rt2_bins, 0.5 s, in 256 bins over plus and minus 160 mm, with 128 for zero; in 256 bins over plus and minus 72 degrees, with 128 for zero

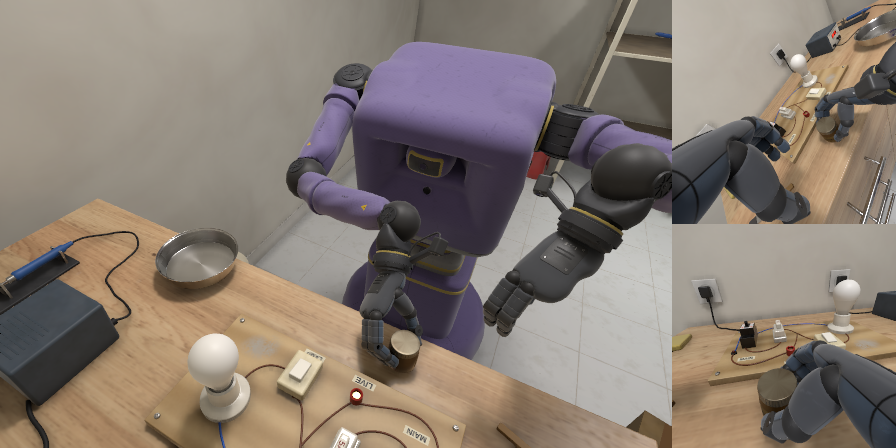R 692 104 829, 31 61 -73, 89 -45 0, 41, tips 17 11 106, 26 67 107, 7 67 107. L 646 227 947, 0 -1 -100, -91 42 0, 55, tips 17 -5 106, 26 -75 107, 7 -75 107. Camera 1034 158 1329, -70 -35 -62, -47 88 3

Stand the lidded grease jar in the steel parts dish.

0 128 122 141 128 128 126 185 131 157 117 128 108 120 128 118 125 128 128 128 128 128 128 88 128 128 128 128 128 128 128 128 128
